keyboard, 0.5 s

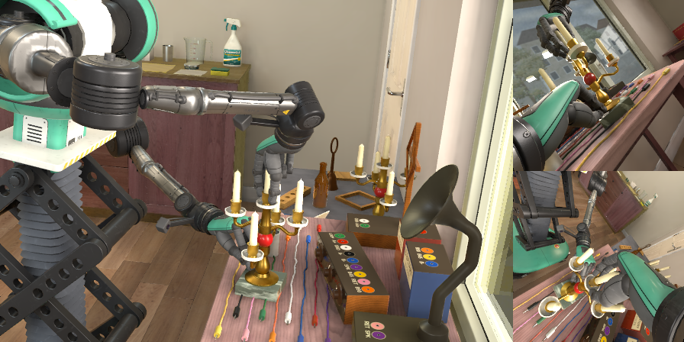R 48 431 1137, 1 100 0, -32 0 95, 26, tips 14 26 124, 24 68 126, 6 67 125, -10 41 66, -21 39 60. L 25 600 1177, 53 64 -55, -45 77 46, 0, tips 14 -45 122, 23 -47 125, 5 -50 125, -10 -43 56, -22 -41 51. Base. Camera 703, 2 32 95, 100 -6 0

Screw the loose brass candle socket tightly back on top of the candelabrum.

R> r1 w1 q37 j1
